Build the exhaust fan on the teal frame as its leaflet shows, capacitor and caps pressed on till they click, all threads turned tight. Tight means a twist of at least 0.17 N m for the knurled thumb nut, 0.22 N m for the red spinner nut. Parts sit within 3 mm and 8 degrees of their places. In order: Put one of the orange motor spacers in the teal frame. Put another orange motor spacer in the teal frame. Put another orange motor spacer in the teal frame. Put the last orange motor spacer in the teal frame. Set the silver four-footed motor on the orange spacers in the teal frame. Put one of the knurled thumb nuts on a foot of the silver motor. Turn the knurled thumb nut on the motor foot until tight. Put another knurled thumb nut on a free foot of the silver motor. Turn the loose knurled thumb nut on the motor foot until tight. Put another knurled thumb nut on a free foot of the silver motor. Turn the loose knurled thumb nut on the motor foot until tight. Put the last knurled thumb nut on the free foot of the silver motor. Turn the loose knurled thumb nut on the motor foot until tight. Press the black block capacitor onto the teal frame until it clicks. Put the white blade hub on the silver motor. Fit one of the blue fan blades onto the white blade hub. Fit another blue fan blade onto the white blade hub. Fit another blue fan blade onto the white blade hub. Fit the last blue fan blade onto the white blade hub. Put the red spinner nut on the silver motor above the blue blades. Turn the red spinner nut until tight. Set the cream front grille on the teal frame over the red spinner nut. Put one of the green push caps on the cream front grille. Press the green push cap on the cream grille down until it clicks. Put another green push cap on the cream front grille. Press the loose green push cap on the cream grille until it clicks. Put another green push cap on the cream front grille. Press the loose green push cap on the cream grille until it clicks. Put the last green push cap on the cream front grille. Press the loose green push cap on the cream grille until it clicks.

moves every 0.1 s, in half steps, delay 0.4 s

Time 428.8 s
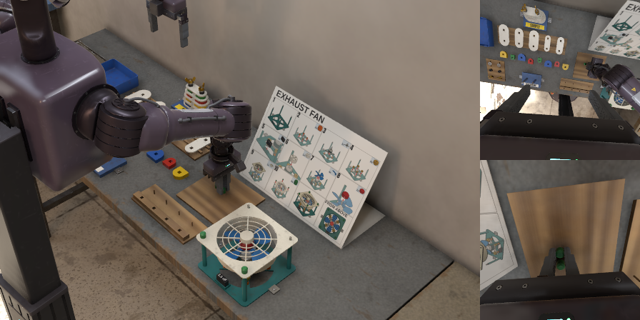C540 R481857637500600500426500433015e488745576 L446747672500600500573500431110e371667664

R513392470e539438464
R527400450
R541422428
R552454410
R558482400
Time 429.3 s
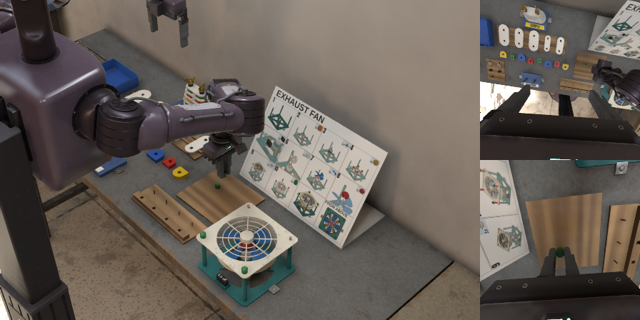C540 R482837635500600501426500433015e495736571 L446747672500600500573500431110e371667664

R561498395
R561500397e512484407
R561500397
R559498397
R559498397
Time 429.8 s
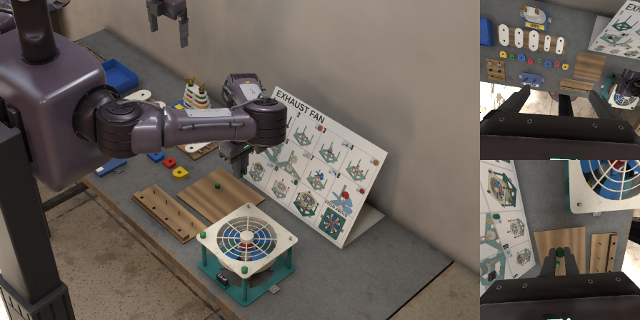C540 R496823613500600500426500433015e506725548 L446747672500600500573500431110e371668663

R558500398
R558500398
R555502404e480490438
R544504422
R532508445
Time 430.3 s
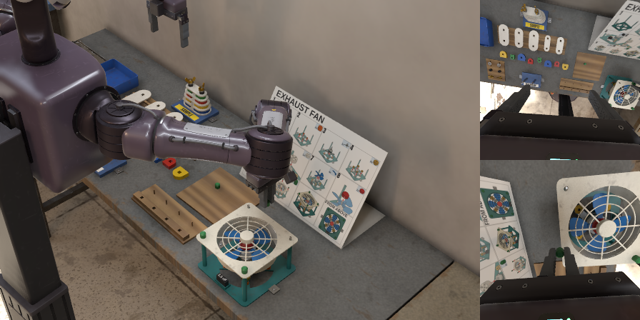C540 R513823584500600500426500433015e506722520 L446747672500600500573500431110e371668663

R515514470
R504516490
R498512500
hold
hold
